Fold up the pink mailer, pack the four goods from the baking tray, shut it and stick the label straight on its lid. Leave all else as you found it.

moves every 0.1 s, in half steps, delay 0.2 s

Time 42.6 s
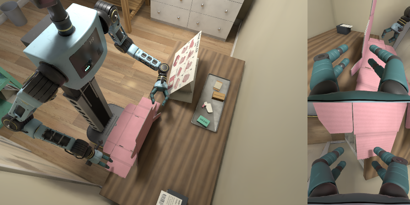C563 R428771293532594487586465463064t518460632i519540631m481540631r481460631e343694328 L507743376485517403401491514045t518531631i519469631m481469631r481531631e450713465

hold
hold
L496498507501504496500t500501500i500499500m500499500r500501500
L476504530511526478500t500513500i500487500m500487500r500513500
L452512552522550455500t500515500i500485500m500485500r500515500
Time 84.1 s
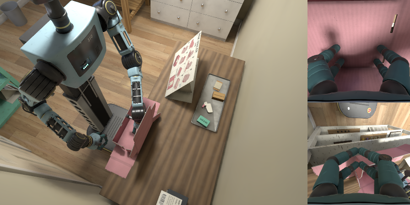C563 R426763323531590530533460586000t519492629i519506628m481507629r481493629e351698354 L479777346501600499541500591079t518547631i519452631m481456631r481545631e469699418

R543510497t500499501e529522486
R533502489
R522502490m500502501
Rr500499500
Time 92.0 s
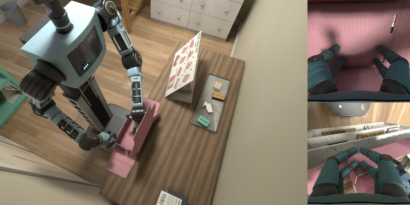C563 R437768327532589533536456583004t519489631i519510631m481511631r481490631e359704352 L479777346501600499541500591079t518547631i519452631m481456631r481545631e469699419

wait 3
R502502501
R492502504
R481500507
R468494503
R459488496
R469490492
R483494495
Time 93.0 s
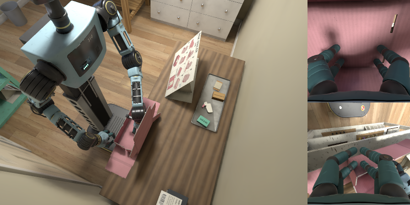C563 R434768327532589533536456583004t519489631i519510631m481511631r481489631e357703353 L479777346501600499541500591079t518547631i519452631m481456631r481545631e469699419

hold
hold
hold
R491492468476480497500t500494500i500506501m500506500r500494500e482490490
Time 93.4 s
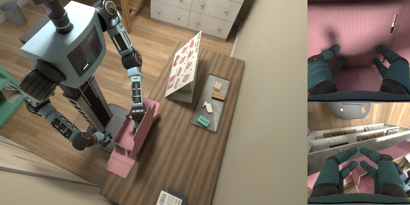C563 R430767327532589533536456583004t519489631i519510631m481511631r481489631e354700354 L479777346501600499541500591079t518547631i519452631m481456631r481545631e469699419

R480484437450460491500t500482500i500518501m500518500r500482500e463478476
R473480410430442489500t500476500i500525500m500524500r500475500e447466467
R474482402423436486500t500481500
R479486397420434488500
R484490395418434487500
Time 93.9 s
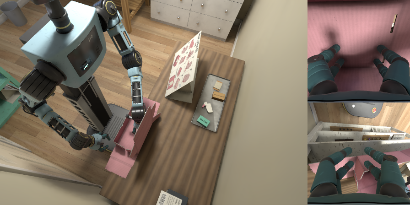C563 R427765319531593520520473594034t519474631i519524632m481525632r481475632e349698351 L479777346501600499541500591079t518547631i519452631m481456631r481545631e469699419

R491496393419434485500e457458462
R498502393419434485500
R504508392419436485500
R509512398421440486500
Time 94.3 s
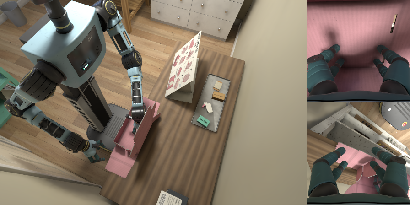C563 R423763301536593490483516597056t519464631i519536631m481535631r481464631e341691344 L479777346501600499541500591079t518547631i519452631m481456631r481545631e469699419

R508512427442456490500
R506506460466474494500
R503502484
hold
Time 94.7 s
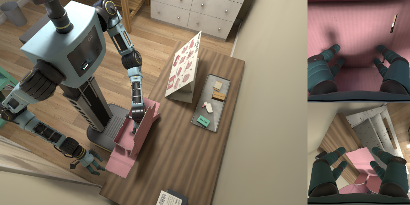C563 R424765285549581468457555572056t519464631i519536631m481536631r481464631e338687336 L479777346501600499541500591079t518547631i519452631m481456631r481545631e469699419

hold
hold
R507530498
R511560497
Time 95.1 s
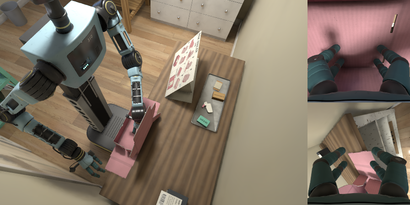C563 R424765283552578466454559566056t519464631i519536631m481536631r481464631e337686335 L479777346501600499541500591079t518547631i519452631m481456631r481545631e469699419

R513582498e534538485
R513584498e536538486
R511562497e527528487
R514534496
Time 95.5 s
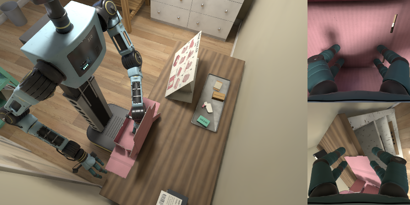C563 R425774282552578466455560566056t519464631i519536631m481536631r481464631e340689334 L479777346501600499541500591079t518547631i519452631m481456631r481545631e469699419

R534512485
R555502477
R553500477
R536498486
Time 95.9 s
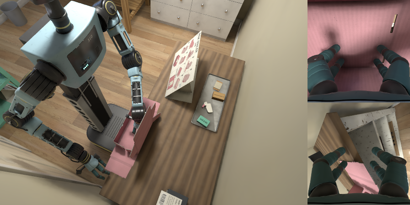C563 R428780281552578466455560566056t519464631i519536631m481536631r481464631e344693332 L479777346501600499541500591079t518547631i519452631m481456631r481545631e469699419

R516488496
R508474502504502501500t500501500i500499500m500499500r500501500
R506452502518508495500t500504499i500493499m500493499r500507499
R506436500536516490500t500508499i500488499m500487498r500512498e473462458
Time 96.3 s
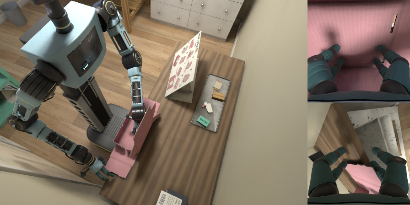C563 R433779279552578466454559566056t519464631i519536631m481536631r481464631e348696329 L479777346501600499541500591079t518547631i519452631m481456631r481545631e469699419

R510438503548524488500t500512498i500482497m500480496r500519496e477462453
R515448507552530487500t500499500i500503500m500501500r500498500e485472462
R517458512554532487500t500495501i500508501m500508501e492482470
R519462514554534487500t500495501i500509502m500511502r500491502
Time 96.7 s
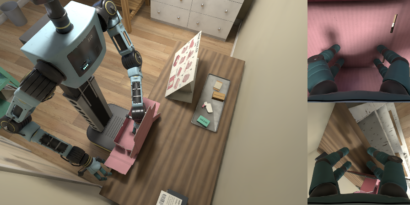C563 R434770279553581475464548580034t519473630i519523629m481524629r481477629e344692324 L479777346501600499541500591079t518547631i519452631m481456631r481545631e469699419

R521466519556538488500m500506501
R524470524559542491500
R527474529561546492500
R528474532563546494500t500501500i500498500m500497500r500501500
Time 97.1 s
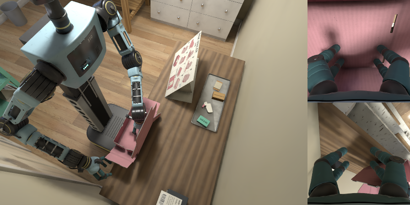C563 R436764282555583489484524596048t519468631i519532631m481535631r481468631e343689321 L479777346501600499541500591079t518547631i519452631m481456631r481545631e469699419

R533472535561546498500t500503499i500494499m500495499r500506499
R539468537563544501500t500508499i500488498m500488498r500512498e527528508
R545466537562542502500t500511498i500484496m500484497r500516496e533530508
R548464542562540502500t500498501i500504501m500501501r500496501
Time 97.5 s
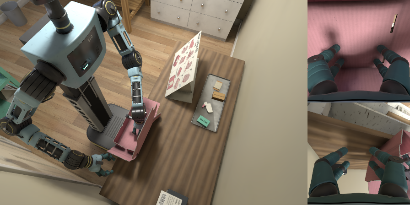C563 R440759287557582503509490599043t519470630i519529631m481532631r481471631e345692322 L479777346501600499541500591079t518547631i519452631m481456631r481545631e469699419

R547466557558534503500m500507502
R545470572549526503500i500512502
R543480584533516502500i500509500m500504500
R540492586t500505500i500497500m500494500r500505500
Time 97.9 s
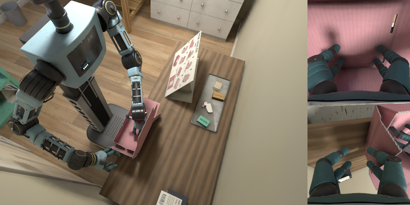C563 R447754295558579517530459586041t519471631i519527631m481528631r481472631e350696323 L479777346501600499541500591079t518547631i519452631m481456631r481545631e469699419

R538508581511502499500t500505500m500494500r500505500
R534522567509498499500t500502500i500498500m500497500r500503500e515518526
R524536549509498499500i500501500m500501500r500499500e516518522
R517542533t500496500i500506501m500505500r500495500
